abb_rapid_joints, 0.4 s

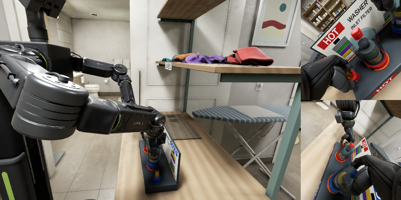R joints 75 57 -100 98 96 -36 -30, 503 -201 123, -1 -2 -100, 47 88 -3, 50, tips 13 9 105, 20 71 105, 5 71 105, -8 34 52, -18 33 46. L joints 81 13 -123 91 34 -57 104, 514 -2 57, -1 0 -100, -99 12 1, 20, tips 13 -24 104, 20 -57 105, 5 -56 104, -8 -34 51, -18 -33 46. Torso joints 808. Base. Camera 366 -722 493, 21 94 -27, 98 -21 2
T_ROB_R: MoveAbsJ [74.7,57.4,-99.6,97.8,96.1,-36.1,-30.4], vmax, fine, tool0;
T_ROB_R: g_MoveTo 49.8;
T_ROB_R: Set_thumb [13.3,8.6,104.6];
T_ROB_R: Set_index [20.5,71.1,105.1];
T_ROB_R: Set_middle [5.0,71.0,105.0];
T_ROB_R: Set_ring [-8.1,33.8,51.5];
T_ROB_R: Set_little [-17.5,33.3,46.5];
T_ROB_L: MoveAbsJ [80.8,12.9,-122.8,91.4,33.6,-56.8,103.6], vmax, fine, tool0;
T_ROB_L: g_MoveTo 19.7;
T_ROB_L: Set_thumb [13.3,-24.2,103.7];
T_ROB_L: Set_index [19.6,-56.9,104.8];
T_ROB_L: Set_middle [5.1,-56.1,104.5];
T_ROB_L: Set_ring [-8.1,-33.6,50.6];
T_ROB_L: Set_little [-17.5,-32.7,45.6];
Set_torso [808.0];
Set_base [0.0,0.0,0.0];

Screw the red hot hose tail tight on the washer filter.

T_ROB_R: MoveAbsJ [65.9,58.8,-92.4,112.8,37.2,-49.0,56.4], vmax, fine, tool0;
T_ROB_R: g_MoveTo 34.8;
T_ROB_R: Set_thumb [14.8,32.2,100.6];
T_ROB_R: Set_index [19.0,56.3,103.4];
T_ROB_R: Set_middle [4.5,56.7,102.2];
T_ROB_R: Set_ring [-8.1,33.8,49.8];
T_ROB_R: Set_little [-17.3,33.3,44.1];
T_ROB_L: MoveAbsJ [89.4,14.3,-135.7,87.1,38.8,-14.5,68.4], vmax, fine, tool0;
T_ROB_L: g_MoveTo 5.0;
T_ROB_L: Set_thumb [14.8,-45.3,96.3];
T_ROB_L: Set_index [18.5,-44.9,101.8];
T_ROB_L: Set_middle [5.0,-46.2,101.3];
T_ROB_L: Set_ring [-8.0,-34.1,48.1];
T_ROB_L: Set_little [-17.5,-32.7,43.9];
Set_base [0.0,-0.1,0.0];
